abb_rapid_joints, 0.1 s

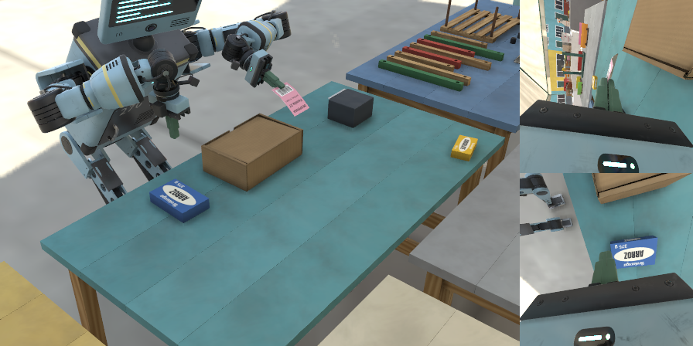R joints 148 42 -86 97 112 -103 -33, 516 -206 174, -1 9 -100, 100 2 -1, 0. L joints 142 54 -90 136 38 -84 -5, 563 204 184, 92 0 -38, -38 0 -92, 0. Torso joints 248. Base. Camera 1654 -1156 990, -55 63 -54, 76 65 -1
T_ROB_R: MoveAbsJ [148.2,42.4,-85.6,96.5,111.8,-102.6,-32.9], vmax, fine, tool0;
T_ROB_R: g_MoveTo 0.0;
T_ROB_L: MoveAbsJ [142.1,53.9,-89.8,136.3,38.3,-84.3,-5.1], vmax, fine, tool0;
T_ROB_L: g_MoveTo 0.1;
Set_torso [247.8];
Set_base [0.0,0.0,0.0];

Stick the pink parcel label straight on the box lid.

T_ROB_R: MoveAbsJ [148.2,42.5,-85.6,96.6,111.8,-102.6,-32.9], vmax, fine, tool0;
T_ROB_R: g_MoveTo 0.2;
T_ROB_L: MoveAbsJ [141.4,42.0,-88.6,133.5,38.2,-92.1,-0.1], vmax, fine, tool0;
T_ROB_L: g_MoveTo 0.3;
Set_base [0.0,-0.1,0.0];
